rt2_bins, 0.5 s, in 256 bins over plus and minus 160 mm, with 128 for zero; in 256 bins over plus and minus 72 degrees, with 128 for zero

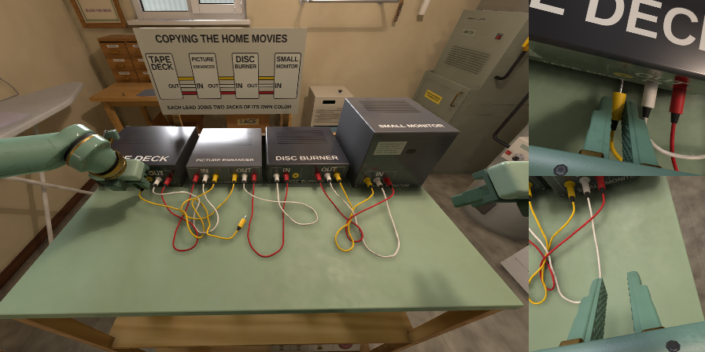R 427 -378 174, 45 -1 -89, 0 -100 1, 22. L 600 354 47, 44 -1 -90, -1 -100 0, 12. Base. Head 0 41. Camera 178 0 453, 75 0 -66, 0 -100 0

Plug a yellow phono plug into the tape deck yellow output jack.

0 128 128 128 128 128 128 203 137 128 128 128 128 128 254 128 128 128 128 128
